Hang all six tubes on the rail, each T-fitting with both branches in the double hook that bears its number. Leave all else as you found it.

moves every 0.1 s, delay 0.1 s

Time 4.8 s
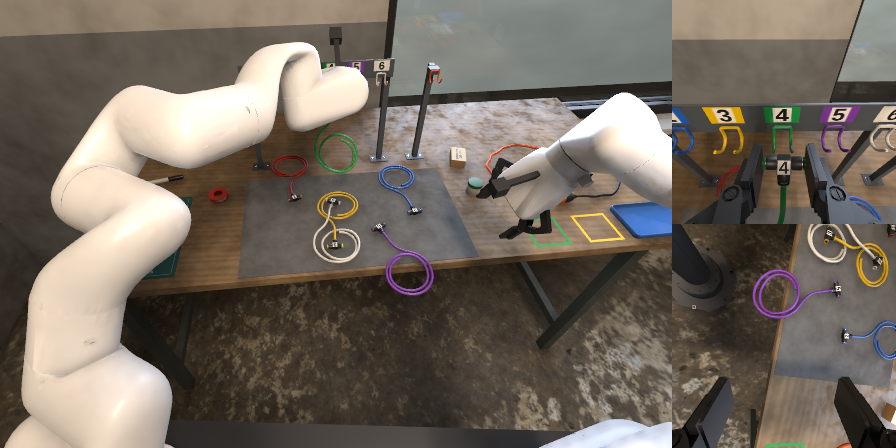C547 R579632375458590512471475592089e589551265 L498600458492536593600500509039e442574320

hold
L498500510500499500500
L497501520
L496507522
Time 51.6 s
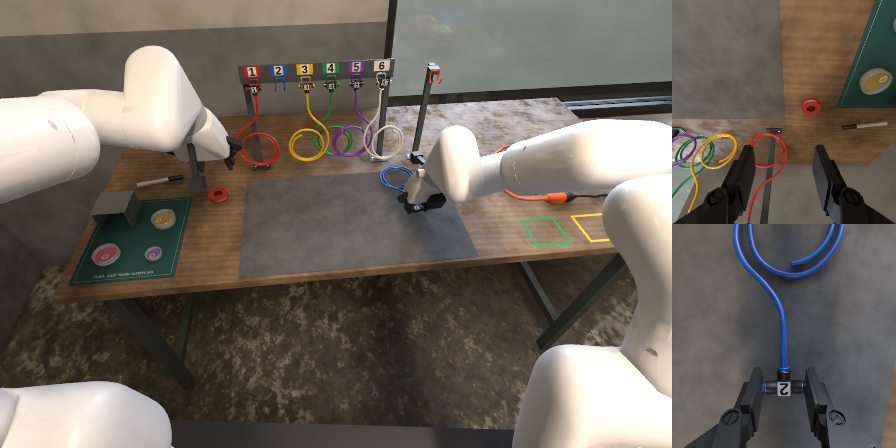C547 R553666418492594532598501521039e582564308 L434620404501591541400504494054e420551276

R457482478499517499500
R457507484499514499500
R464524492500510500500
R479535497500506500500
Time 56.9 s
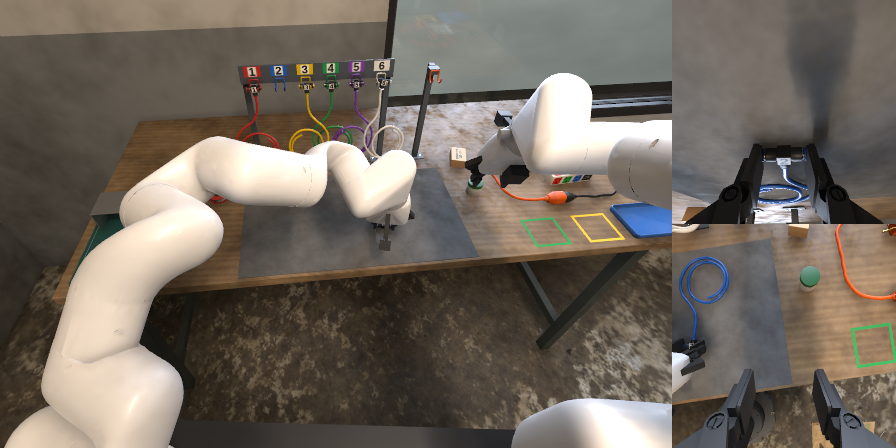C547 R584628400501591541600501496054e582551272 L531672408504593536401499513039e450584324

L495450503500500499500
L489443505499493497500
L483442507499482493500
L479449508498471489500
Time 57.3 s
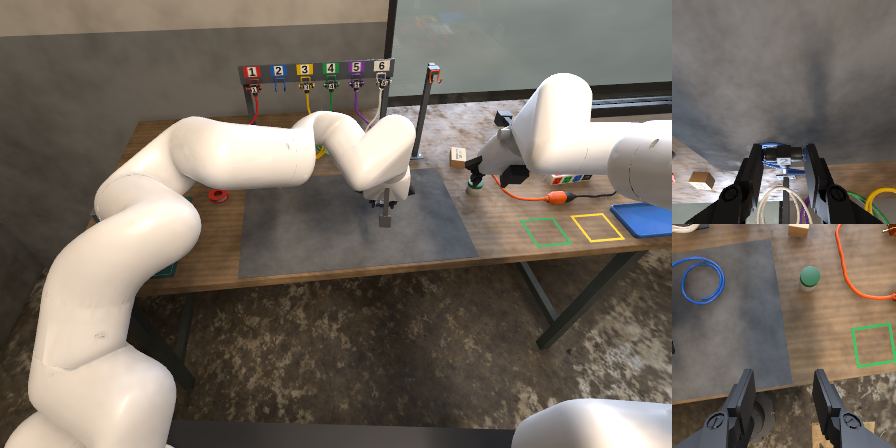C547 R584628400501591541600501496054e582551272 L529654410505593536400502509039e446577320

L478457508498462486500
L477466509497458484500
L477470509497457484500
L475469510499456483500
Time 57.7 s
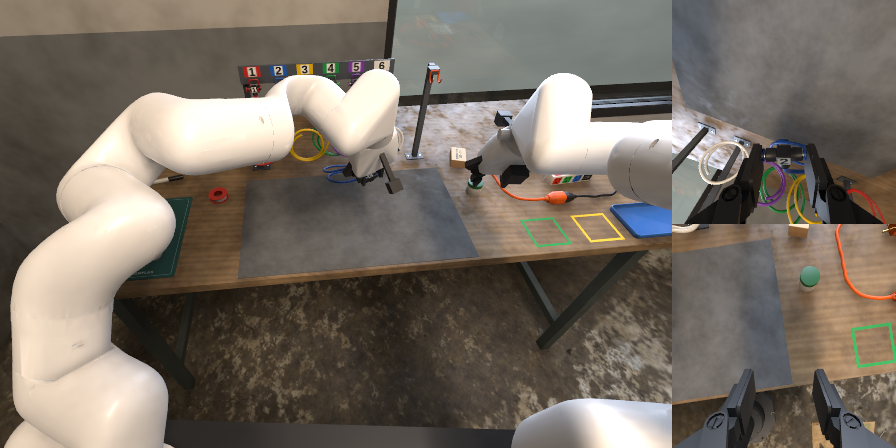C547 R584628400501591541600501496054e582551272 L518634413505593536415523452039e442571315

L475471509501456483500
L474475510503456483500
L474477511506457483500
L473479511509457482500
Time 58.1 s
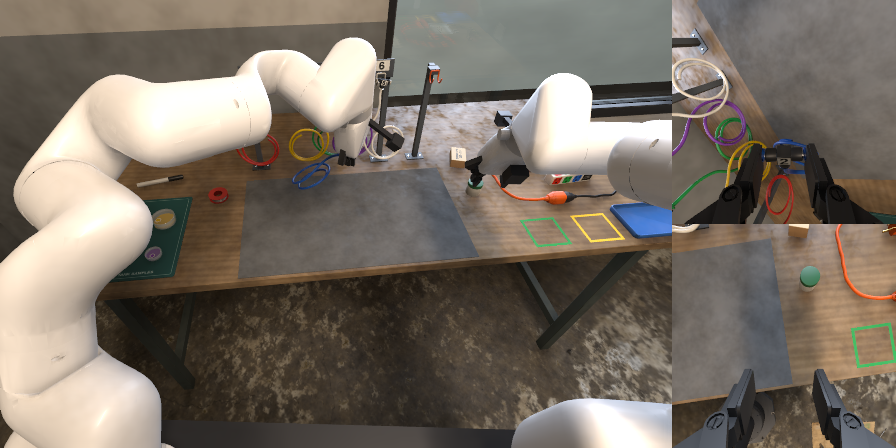C547 R584628400501591541600501496054e582551272 L507622418504591541470540413039e439566311

L473479512511457480500
L473481513511459479500
L472483514512460478500
L472484515513461476500
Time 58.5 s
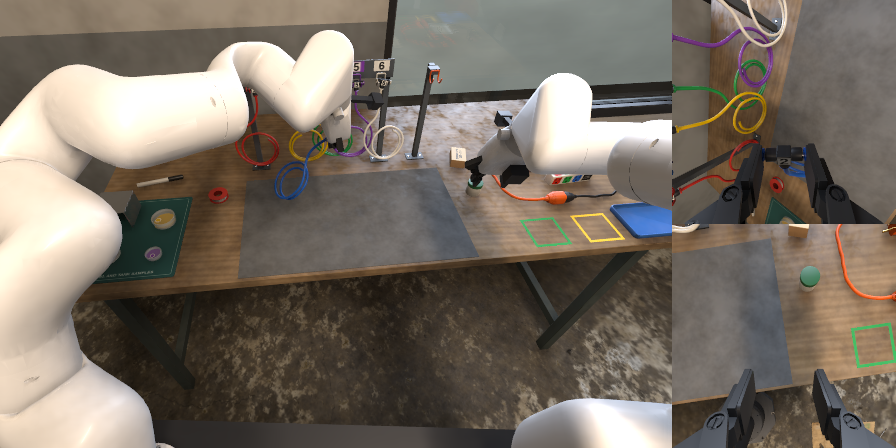C547 R584628400501591541600501496054e582551272 L496613423500583555538551423039e435561303

L473485516514462473500
L472488518514463471500
L473489520514465470500
L472489524515467470500
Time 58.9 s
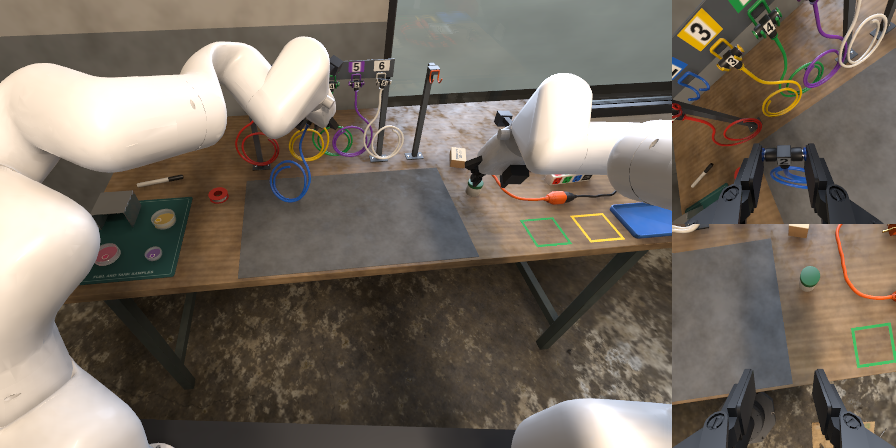C547 R584628400501591541600501496054e582551272 L484607431496571570588535469039e433558299

L468489530515471472500
L467491536513479478500
L470493541508489488500
L479495536504496495500
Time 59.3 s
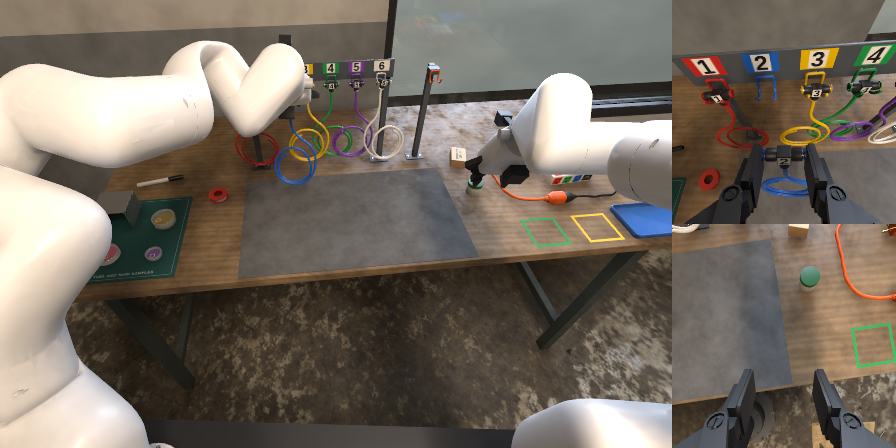C547 R584628400501591541600501496054e582551272 L471603444492559580600503508039e433559302

L488498526
L496499514
hold
hold
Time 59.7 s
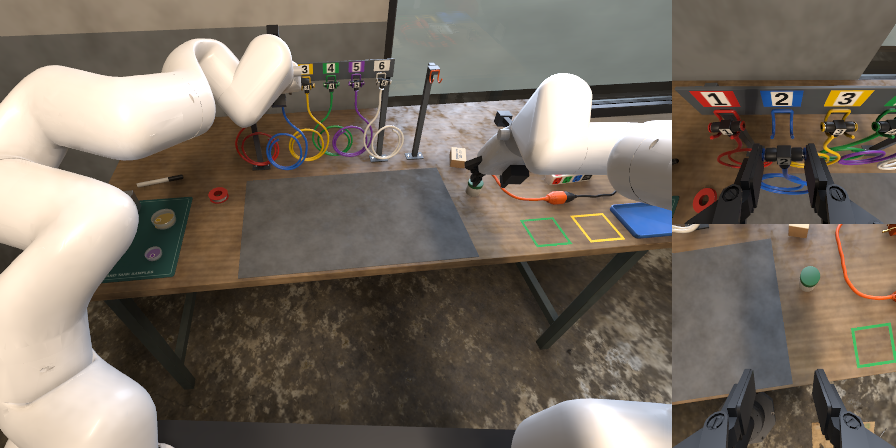C547 R584628400501591541600501496054e582551272 L466602454492558581600500510039e434563309

L500500500
hold
L500500503
L499500512
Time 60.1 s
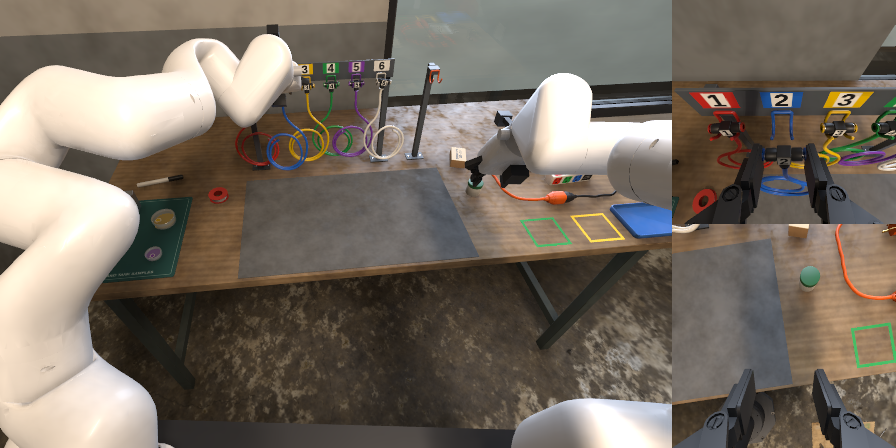C547 R584628400501591541600501496054e582551272 L466602454492558581600500510039e434564309

L497502520
L497508520
L498510514
L501511507501500500500
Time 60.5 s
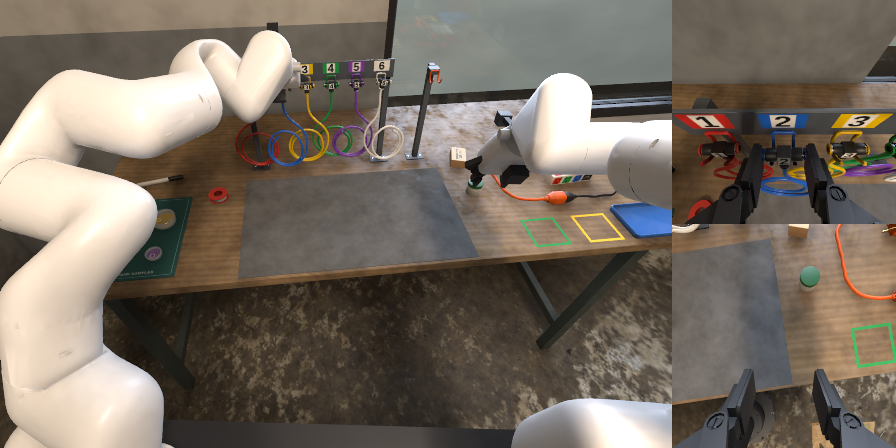C547 R584628400501591541600501496054e582551272 L465604461492558581599500510039e435568315

L500509503501500500515
hold
hold
L499501500
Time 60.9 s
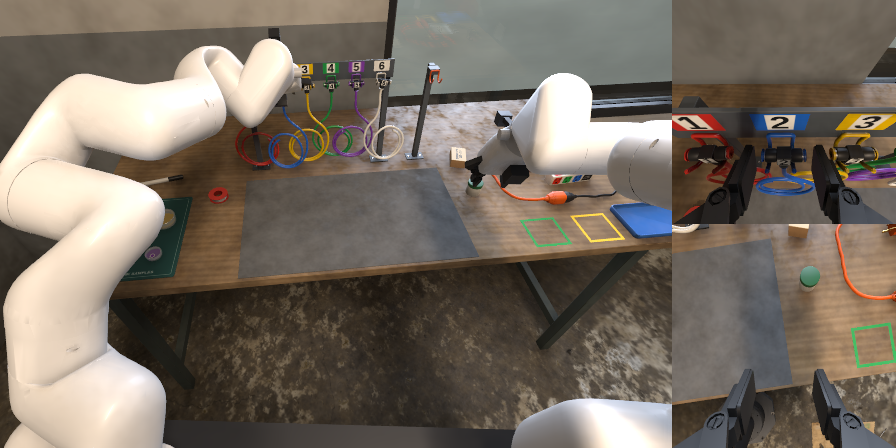C547 R584628400501591541600501496054e582551272 L466606463492557582599500510054e435570317

L499501500
hold
hold
hold
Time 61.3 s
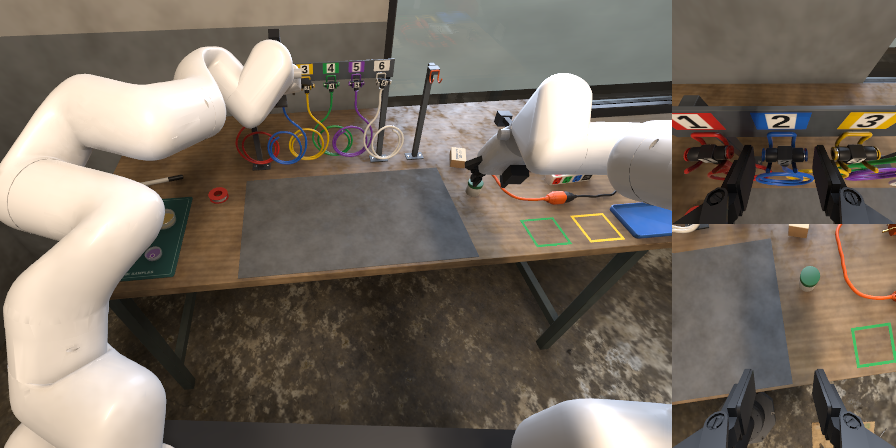C547 R584628400501591541600501496054e582551272 L465607463492557582599500510054e435570317

hold
hold
hold
hold
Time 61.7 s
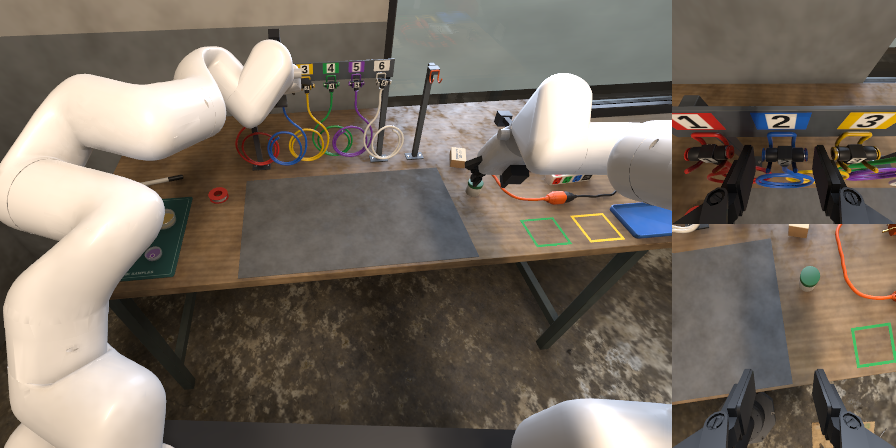C547 R584628400501591541600501496054e582551272 L465607463492557582599500510054e435570317

L500497490
L502494478499500500500
L505491460497500500500
L507495446494500499500
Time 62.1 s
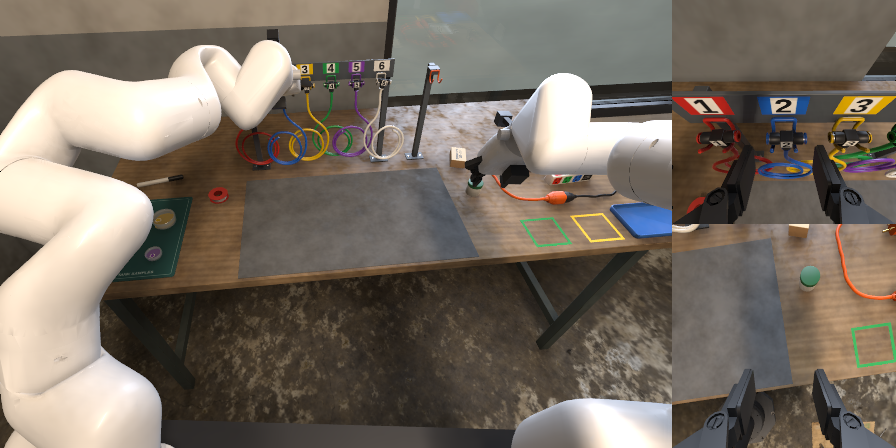C547 R584628400501591541600501496054e582551272 L466605456492558581600500510054e435566313

L506498443492499499500
L505499450492499499500
L505501463493500500500
L503500476
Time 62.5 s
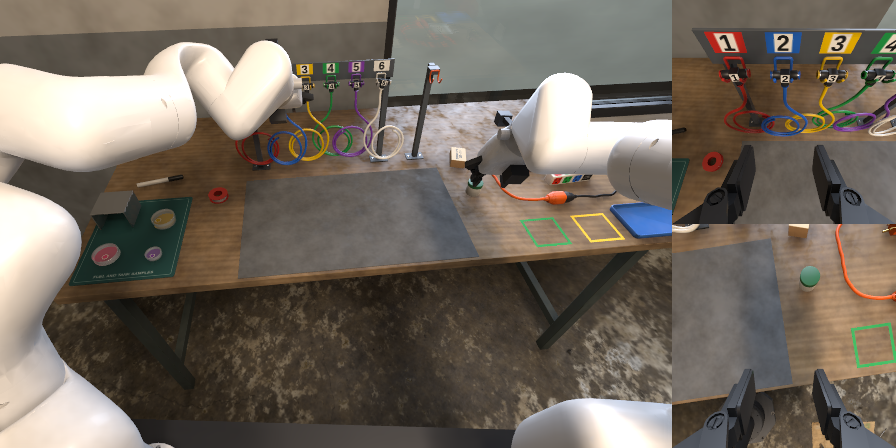C547 R584628400501591541600501496054e582551272 L468604434492565575599500510054e430556297

L500501490
hold
L501500500
hold
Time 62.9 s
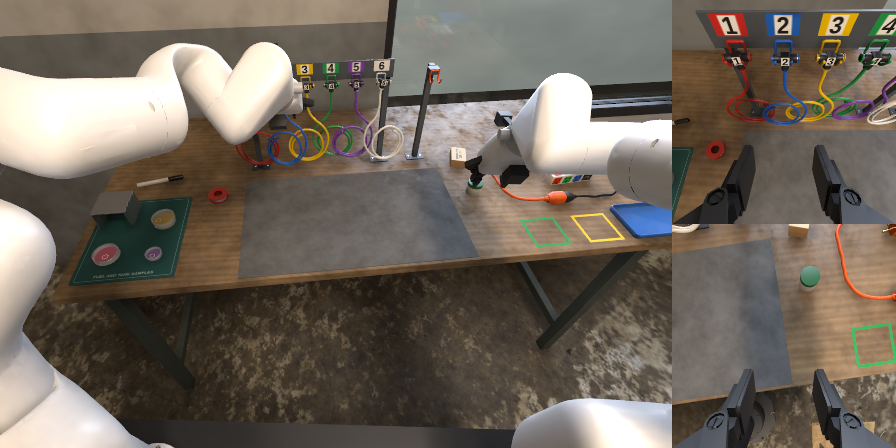C547 R584628400501591541600501496054e582551272 L469604430492567574599500510054e428555292

R499499501
R496493505 L500500500
R490485510501500500500
R481475520505499500500
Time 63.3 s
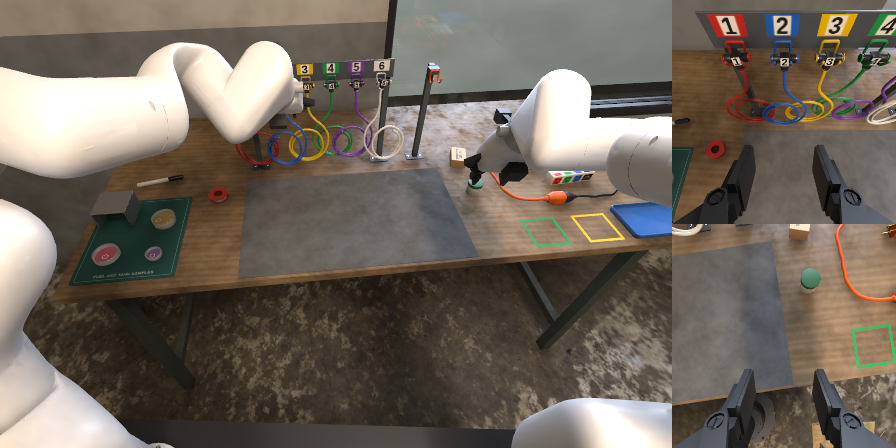C547 R583626401501591541600501496054e582551273 L469604430492567574599500510054e428555292

R474468528508498500500
R470466532513497501500
R468468534517497501500
R466474535519496501500
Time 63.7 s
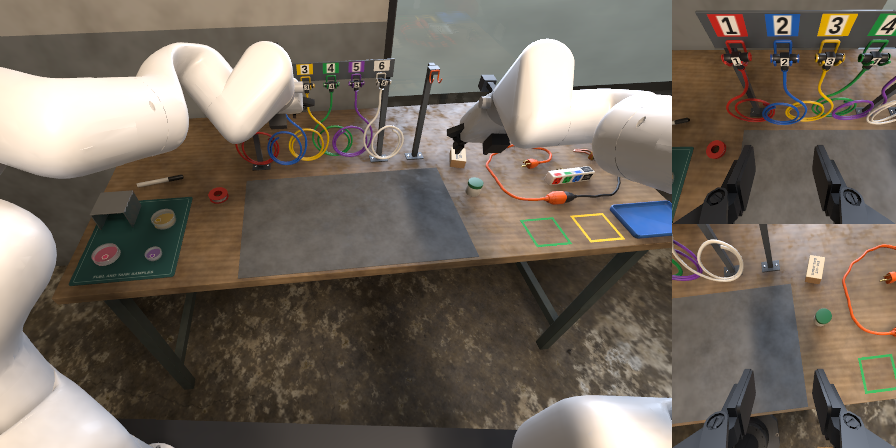C547 R572613413499584554600502499054e581551276 L469604430492567574599500510054e428555293

R463476537520496501500
R465480536520497501500
R463482538521497501500
R462487539521497501500
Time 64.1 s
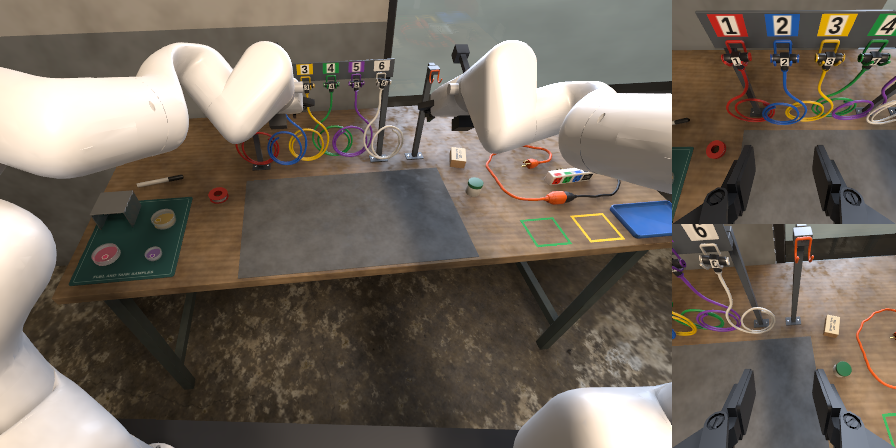C547 R557603429495566575600502504054e580553283 L469604430492567574599500510054e428555292

R463490540521497501500
R462497542519497500500
R463501543516497500500
R467504541511497500500
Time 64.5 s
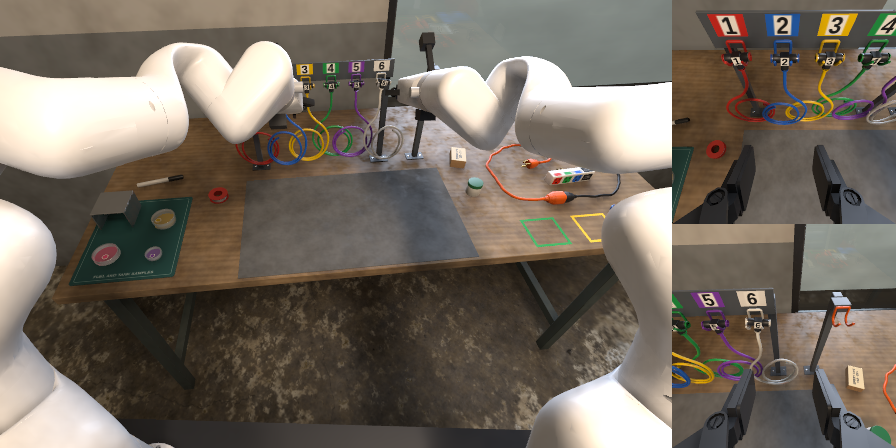C547 R543600444492545589600501508054e574559299 L469604430492567574599500510054e428555293

R473505537507498500500
R485504529
R495505520
R503500510
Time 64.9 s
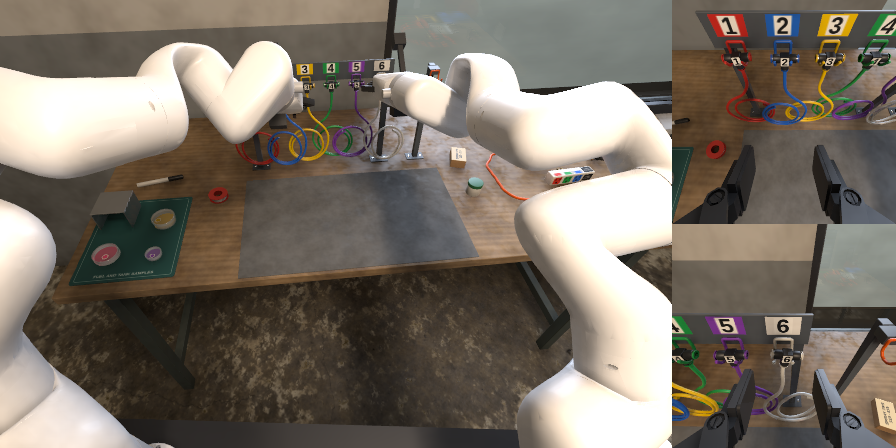C547 R531603460490535593599500511054e565570313 L469604430492567574599500510054e428555292

hold
hold
hold
R501500501
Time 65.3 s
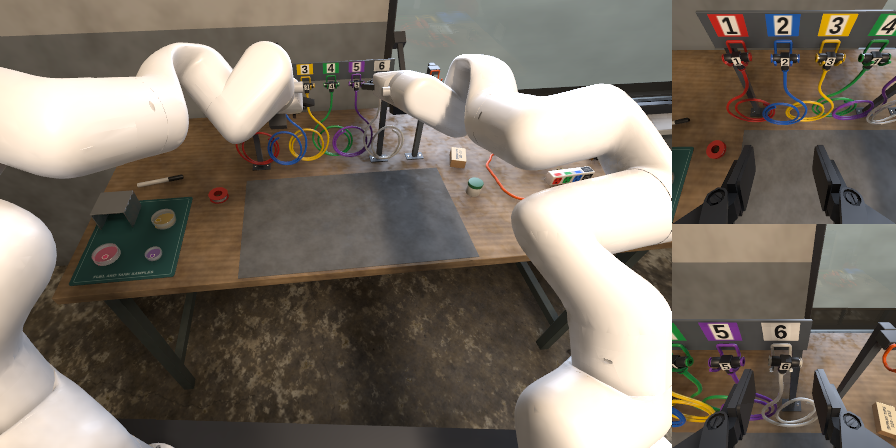C547 R531602462490534593599500511054e565572315 L469604430492567574599500510054e428555292

hold
R500502504500500500494
R500504511
R499507518
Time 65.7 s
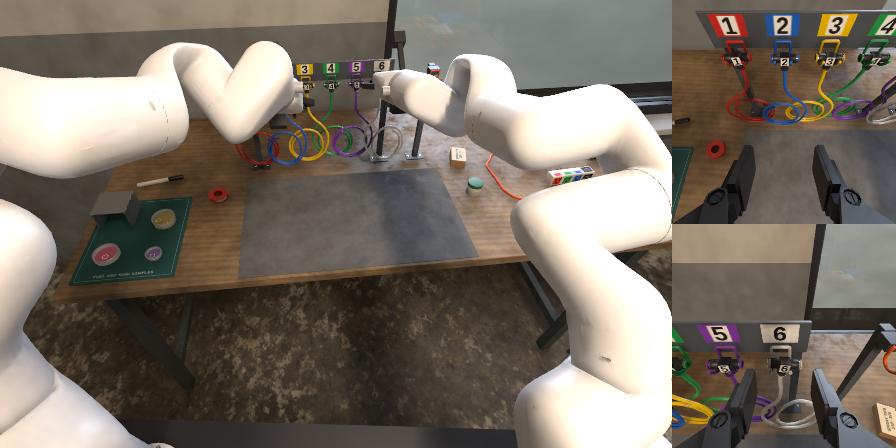C547 R531603463490534593599500511048e565573316 L469604430492567574599500510054e428555293

R498507520
R498504516
R499502511
R498500506
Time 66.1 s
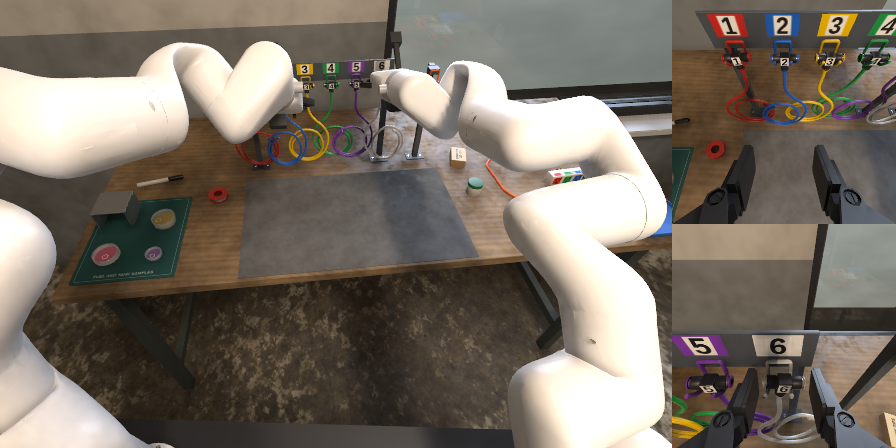C547 R531606470490535593599500511048e567579322 L469604430492567574599500510054e428555292

R497500502
R496501500
R496500500
R496500500
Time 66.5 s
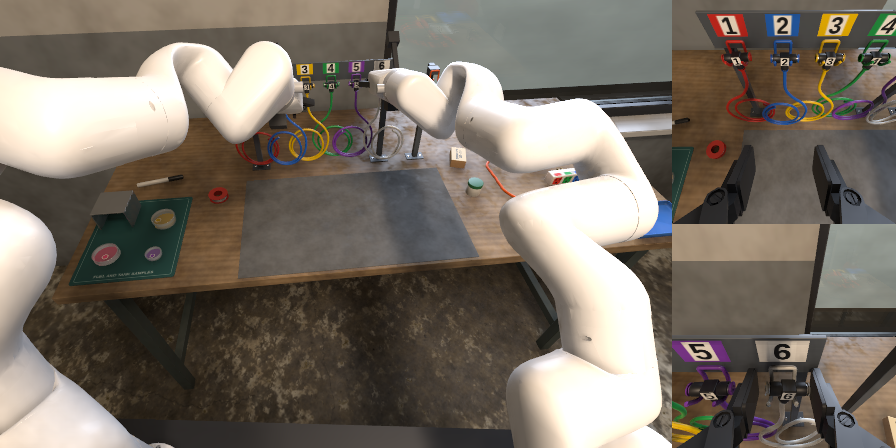C547 R529606471490534593599500511048e567581324 L469604430492567574599500510054e428555292

R496500499
R497501499
hold
R499501500
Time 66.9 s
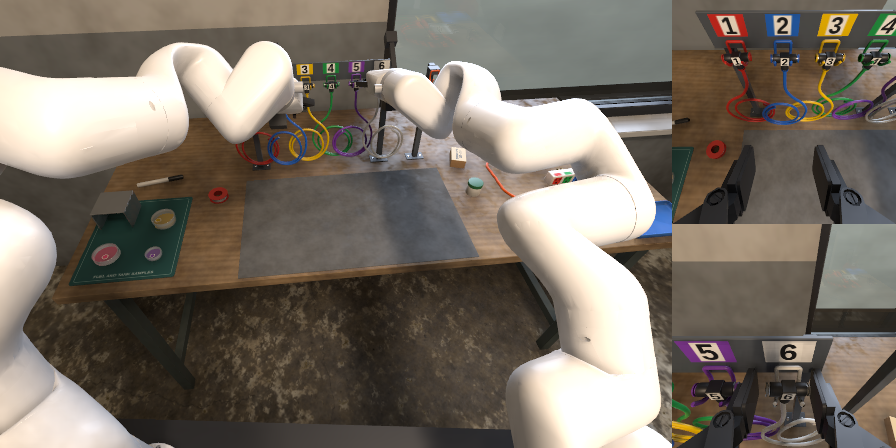C547 R528605471490534593599500511048e567581324 L469604430492567574599500510054e428555293

hold
hold
hold
hold
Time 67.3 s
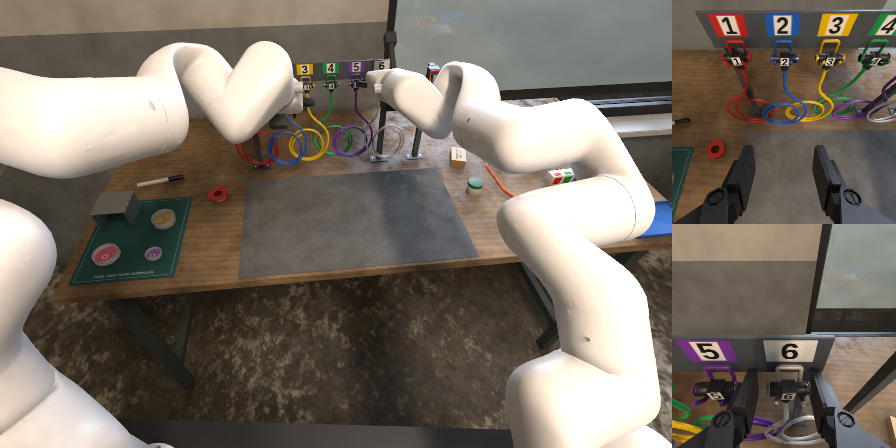C547 R528606471490534593599500511048e566581324 L469604430492567574599500510054e428555292

hold
R501499500
R503499500
R503499498
R503498493
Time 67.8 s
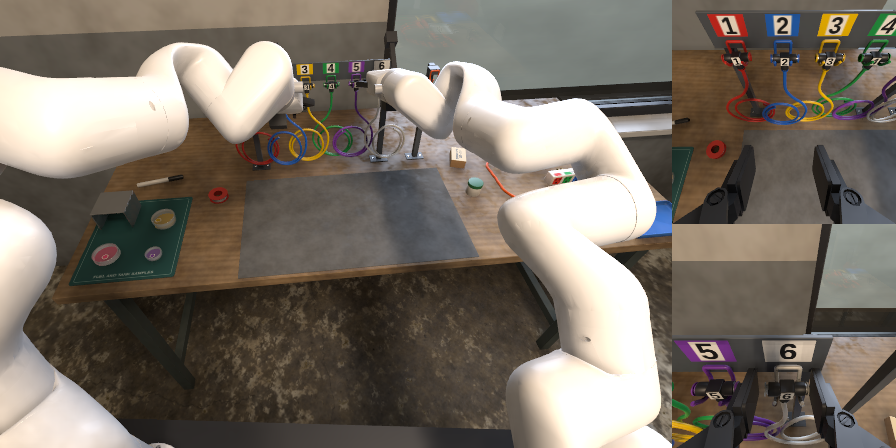C547 R529606471490534593599500511048e567581324 L469604430492567574599500510054e428555292

R501496484
R503493476499500500506
R507494470495501499500
R509497466490501499500
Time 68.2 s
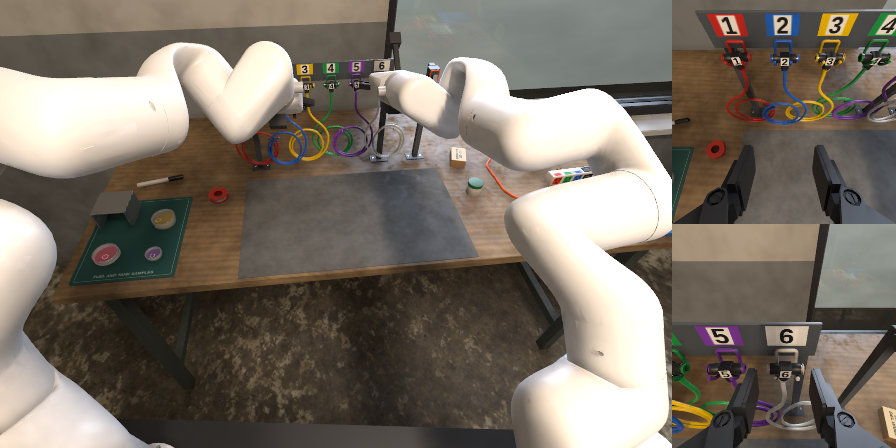C547 R530604463490535593599500511048e565575318 L469604430492567574599500510054e428555293

R509498464485500499500
R506499463482500498500
R504498463482499498500
R503499467485499498500
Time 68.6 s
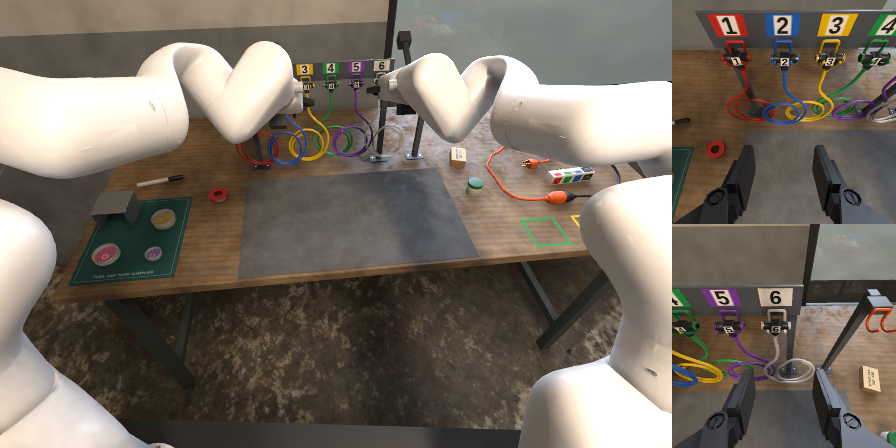C547 R534602448492554584600500510054e574563306 L469604430492567574599500510054e428555292

R506500476490500499500
R504500485495500499500
R501500492
hold
